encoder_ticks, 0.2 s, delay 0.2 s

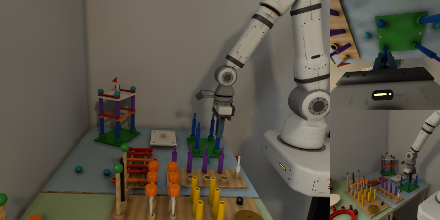R joints 1 9 142 0 29 -3, 374 -7 84, 0 0 -100, 2 -100 0, 15. Torso joints 404. Camera 585 856 433, 0 -96 -29, -100 -1 4
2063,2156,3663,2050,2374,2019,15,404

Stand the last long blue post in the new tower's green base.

2063,2164,3664,2050,2365,2019,0,404
